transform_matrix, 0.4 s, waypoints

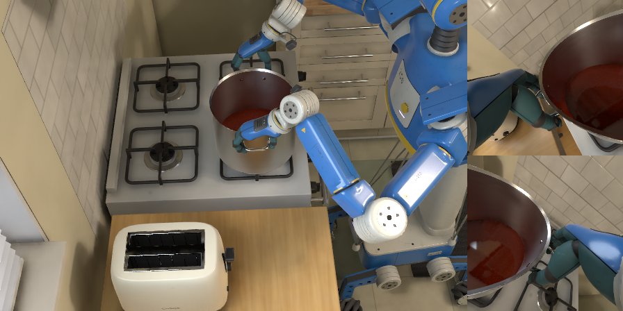R 539 -133 197, 2 14 -99, 99 -13 0, 63, tips 15 6 124, 21 89 125, 4 78 125. L 572 127 197, -2 -13 -99, -99 13 0, 63, tips 15 -6 124, 21 -89 125, 4 -78 125. Camera 711 1114 1454, -5 -61 -79, -99 14 -5
right matrix: 0.128 0.992 0.017 0.539 0.982 -0.129 0.137 -0.133 0.138 -0.001 -0.991 0.197; gripper: 0.063; thumb: 0.015 0.006 0.124; index: 0.021 0.089 0.125; middle: 0.004 0.078 0.125
left matrix: -0.125 -0.992 -0.019 0.572 -0.983 0.126 -0.134 0.127 0.135 0.002 -0.991 0.197; gripper: 0.063; thumb: 0.015 -0.006 0.124; index: 0.021 -0.089 0.125; middle: 0.004 -0.078 0.125

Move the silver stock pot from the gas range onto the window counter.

right matrix: 0.120 0.993 0.012 0.539 0.984 -0.121 0.133 -0.133 0.133 -0.004 -0.991 0.197; gripper: 0.032; thumb: 0.016 0.033 0.121; index: 0.021 0.071 0.124; middle: 0.004 0.069 0.123
left matrix: -0.118 -0.993 -0.020 0.572 -0.984 0.120 -0.135 0.128 0.137 0.004 -0.991 0.197; gripper: 0.040; thumb: 0.017 -0.043 0.118; index: 0.020 -0.064 0.123; middle: 0.004 -0.066 0.122
